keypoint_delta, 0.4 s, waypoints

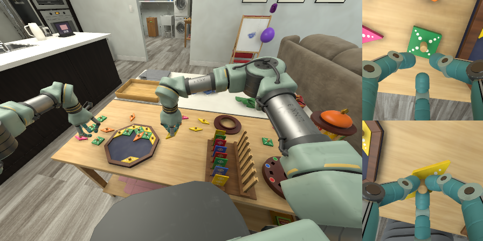R -43 454 408, -1 99 11, 92 5 -39, 7, tips 0 -12 146, 11 6 147, -9 5 146. L -477 504 446, 0 100 0, 88 0 47, 20, tips 0 18 146, 16 -9 147, -16 -9 147. Base. Head -12 43. Camera 585, 0 68 73, 100 0 0

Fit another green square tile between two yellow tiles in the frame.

R362533459500501492488501504t500505497i492496495m508497496 L499500500496500497504500502t500500500i500500500m500500500 B500500500
